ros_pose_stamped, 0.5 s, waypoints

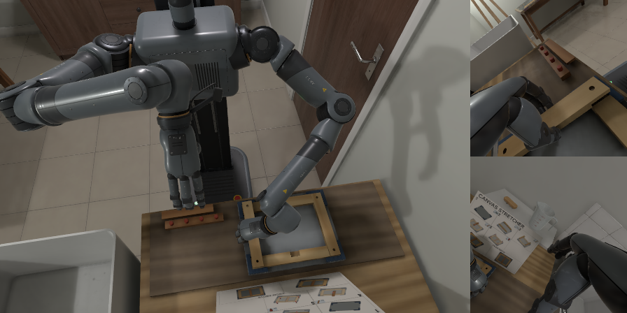R 506 4 490, 0 0 -100, 100 0 0, 96, tips 17 -13 122, 29 106 123, 6 107 125, -18 107 121. L 503 140 57, -10 9 -99, -1 100 9, 30, tips 17 -23 123, 26 -69 124, 6 -69 124, -15 -69 121. Base. Camera 808 78 1065, -52 3 -85, 10 99 -3
right_pose: {position: {x: 0.5055, y: 0.0040, z: 0.4901}, orientation: {x: 0.707, y: 0.707, z: 0.000, w: 0.000}}
right_gripper: {position: 0.0960}
right_thumb: {thumb_x: 0.0168, thumb_y: -0.0127, thumb_z: 0.1219}
right_index: {index_x: 0.0291, index_y: 0.1060, index_z: 0.1235}
right_middle: {middle_x: 0.0056, middle_y: 0.1070, middle_z: 0.1246}
right_ring: {ring_x: -0.0180, ring_y: 0.1068, ring_z: 0.1211}
left_pose: {position: {x: 0.5031, y: 0.1405, z: 0.0573}, orientation: {x: 0.008, y: -0.998, z: -0.044, w: 0.047}}
left_gripper: {position: 0.0296}
left_thumb: {thumb_x: 0.0170, thumb_y: -0.0232, thumb_z: 0.1235}
left_index: {index_x: 0.0256, index_y: -0.0694, index_z: 0.1244}
left_middle: {middle_x: 0.0056, middle_y: -0.0693, middle_z: 0.1244}
left_ring: {ring_x: -0.0145, ring_y: -0.0690, ring_z: 0.1212}
base: {forward: 0.0000, left: 0.0000, turn_left: 0.000}

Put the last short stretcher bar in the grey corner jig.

right_pose: {position: {x: 0.5055, y: 0.0039, z: 0.4902}, orientation: {x: 0.707, y: 0.707, z: 0.000, w: 0.000}}
left_pose: {position: {x: 0.5060, y: 0.1390, z: 0.0494}, orientation: {x: 0.006, y: -0.999, z: -0.013, w: 0.038}}
left_gripper: {position: 0.0148}
left_thumb: {thumb_x: 0.0212, thumb_y: -0.0596, thumb_z: 0.1094}
left_index: {index_x: 0.0236, index_y: -0.0485, index_z: 0.1175}
left_middle: {middle_x: 0.0056, middle_y: -0.0575, middle_z: 0.1204}
left_ring: {ring_x: -0.0145, ring_y: -0.0627, ring_z: 0.1191}
base: {forward: 0.0000, left: 0.0000, turn_left: -0.001}
